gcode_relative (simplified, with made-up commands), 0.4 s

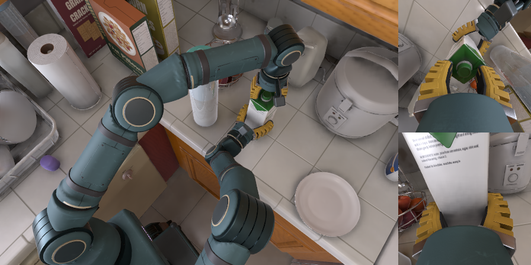R 685 137 1050, 99 13 0, 13 -99 0, 63. L 693 138 1179, 0 0 -100, -67 74 0, 44. Camera 310 -79 1845, 22 34 -91, 77 -63 -5

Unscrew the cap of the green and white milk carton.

T1 G91 G1 X0.0 Y0.0 Z0.0 A0.0 B0.0 C0.0 S53.3
T2 G91 G1 X0.1 Y0.0 Z-0.6 A-0.1 B0.0 C-0.1 S4.0
